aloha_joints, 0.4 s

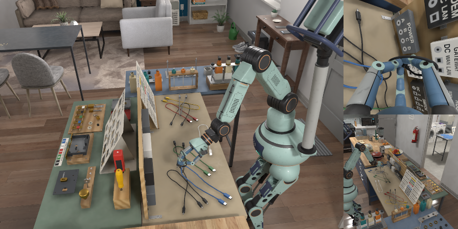R joints -26 27 120 13 -31 46, 566 256 1005, 79 28 -54, 56 -68 47, 3, tips 0 -3 144, 12 4 145, -12 6 146. Torso joints 293. Base. Camera 706 1237 1965, -9 -82 -57, -99 12 -2
[-0.448, 0.480, 2.088, 0.221, -0.546, 0.801, 0.02, 0.000, -0.003, 0.144, 0.012, 0.004, 0.145, -0.012, 0.006, 0.146, 0.293, 0.000, 0.000, 0.000]

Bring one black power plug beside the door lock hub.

[-0.457, 0.487, 2.079, 0.415, -0.552, 1.133, 0.00, 0.000, 0.005, 0.138, -0.005, -0.003, 0.135, 0.005, -0.003, 0.136, 0.293, 0.000, 0.000, 0.000]
